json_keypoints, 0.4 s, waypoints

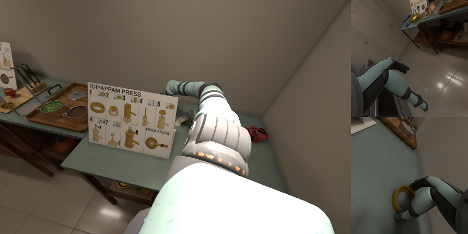R 399 -689 14, 0 0 -100, 97 -24 0, 63, tips 13 3 105, 20 78 106, 5 78 105. L 465 287 226, 0 0 -100, -100 0 0, 81, tips 13 10 103, 18 -89 104, 3 -90 105. Base. Head -66 44. Camera 61 -77 612, 24 -66 -71, -91 -40 6
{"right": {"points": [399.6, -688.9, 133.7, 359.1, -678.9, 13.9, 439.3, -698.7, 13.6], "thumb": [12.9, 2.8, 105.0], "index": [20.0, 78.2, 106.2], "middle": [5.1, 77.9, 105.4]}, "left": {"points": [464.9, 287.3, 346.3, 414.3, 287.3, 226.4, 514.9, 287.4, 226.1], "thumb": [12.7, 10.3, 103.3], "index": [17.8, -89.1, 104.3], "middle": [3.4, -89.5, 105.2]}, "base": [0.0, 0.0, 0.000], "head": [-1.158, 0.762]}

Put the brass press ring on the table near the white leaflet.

{"right": {"points": [400.2, -689.1, 134.9, 367.3, -681.0, 15.0, 432.1, -696.9, 14.8], "thumb": [13.9, 22.1, 103.8], "index": [19.8, 69.6, 106.0], "middle": [5.1, 68.3, 104.4]}, "left": {"points": [465.1, 287.0, 347.6, 414.4, 287.0, 227.7, 515.0, 287.0, 227.4]}}
